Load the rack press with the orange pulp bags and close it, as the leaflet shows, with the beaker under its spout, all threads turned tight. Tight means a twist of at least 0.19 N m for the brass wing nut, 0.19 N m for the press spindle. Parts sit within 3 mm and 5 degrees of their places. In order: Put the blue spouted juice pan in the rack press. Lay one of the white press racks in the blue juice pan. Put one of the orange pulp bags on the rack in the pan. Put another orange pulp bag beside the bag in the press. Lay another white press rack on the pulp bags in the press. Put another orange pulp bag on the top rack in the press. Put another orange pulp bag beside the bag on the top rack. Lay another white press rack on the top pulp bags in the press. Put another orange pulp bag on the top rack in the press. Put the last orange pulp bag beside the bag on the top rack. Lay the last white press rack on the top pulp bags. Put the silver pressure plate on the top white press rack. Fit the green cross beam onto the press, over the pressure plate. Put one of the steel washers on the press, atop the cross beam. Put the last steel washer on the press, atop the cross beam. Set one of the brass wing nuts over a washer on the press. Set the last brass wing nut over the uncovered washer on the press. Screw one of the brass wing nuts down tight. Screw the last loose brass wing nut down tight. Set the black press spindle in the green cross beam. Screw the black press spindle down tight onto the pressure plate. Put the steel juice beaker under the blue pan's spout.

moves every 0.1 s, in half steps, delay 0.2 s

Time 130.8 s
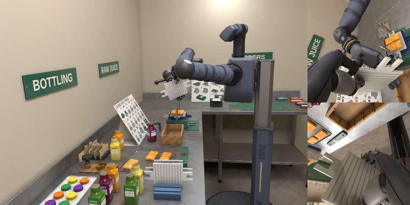C512 R527566645506489401537592492096t515477616i521618617m504618618r487618615l472615594e582550739 L530553648470595504520511403000t513461624i522447626m507445625r490457556l478458551e531526546

hold
Rt500501502i500497503m500497503r500497503l500497503
Rt500504503i500496503m500496503r500496503l500496503
Ri500495503m500496503r500495503l500496504
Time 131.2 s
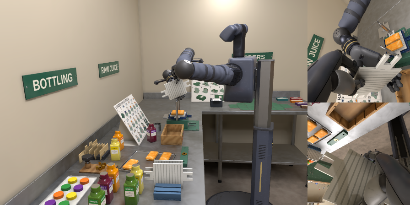C512 R527566645507489401537592492096t515477616i521617617m504617618r487618615l472615594e582550739 L531553649470595504520510403000t515461624i522447626m507446625r490457556l478458551e531526546

Rt500504502i500499500m500495503r500494503l500501500
Rt500498499m500495503r500495503
Rm500495503r500496503
Rm500495502r500501500
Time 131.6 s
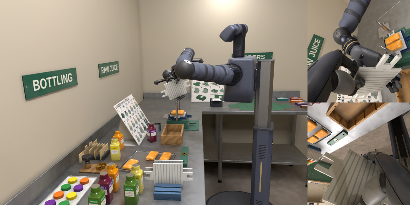C512 R527566645507489401537593492096t515479618i521615619m504611623r487612619l472614595e582550739 L530553649470595504520510403000t514461624i522447626m507446625r490457556l478458551e531526546

Rm500495502
Rm500495501
Rm500496501
Rm500495500
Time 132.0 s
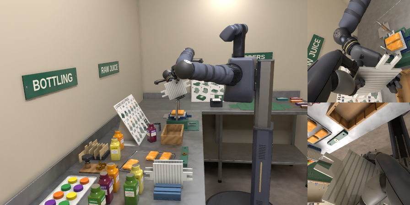C512 R527566645507489401537593492096t515476617i521615619m504605625r487613619l472613596e582550739 L530553648470595504520510403000t514461624i522447626m507446625r490457556l478458551e531526546

Rm500495500
Rt500502501m500501500r500498501l500499500
Rt500507502i500497501m500500501r500497501
Rt500512504i499494502m500498500r500496501l500495504
Rt500507502i500497501m500498500l500492506
Ri500498501m500498500
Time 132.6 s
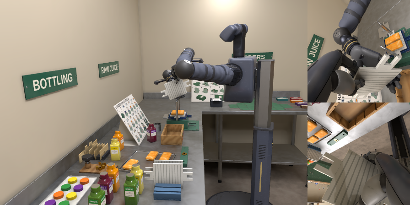C512 R527566645507489401537593492096t515478618i521615619m504603625r487612619l472612596e582550739 L530553649470595504520510403000t514461624i522447626m507446625r490457556l478458551e531526546

Rt499505502i500498501r501499500l500494504
Rt498507502m500498500 Lt510467483i497517492
Rt497508503i500496502m500497501
Rt497509503l501495504
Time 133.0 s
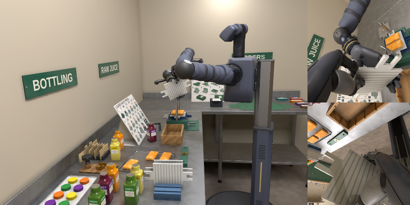C512 R527566645507489401537593492096t516481619i521613619m504602625r487610620l471610598e582550739 L530553648470595504520510403000t514461624i522447626m507446625r490457556l478458551e531526546

Rt498510503i501495502m501496501l502495503 Li492514493m497517489
Rl502496503
Rt498509502r499499500l502496502
Rl501501499
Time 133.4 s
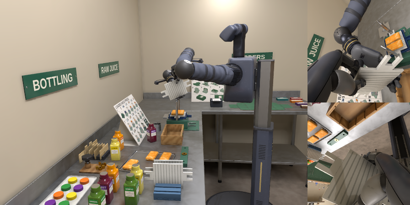C512 R527566645507488401537593492096t515482620i521613620m504602626r488610619l471610598e582550739 L530553648470595504520510403000t516462624i528448625m507447625r490457556l478458551e531526546

Lt507473488i496512495m498513493
Lt502491497i498504498m499504498
Lt500501500i500499500m501499500
Lt500502500i500498500m503498500
